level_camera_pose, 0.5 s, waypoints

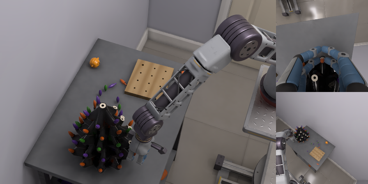R 66 1462 830, -8 100 5, -45 1 -89, 0, tips 18 -8 145, 18 5 146, -18 13 146, -18 -12 146. Camera 1545, 4 79 61, 100 -4 0
R517866458492600505455501411000t500500500i500500500m500500500r500500500

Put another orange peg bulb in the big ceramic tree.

R517866458492600505455501411025t500486501i500517501m500506500r500493500
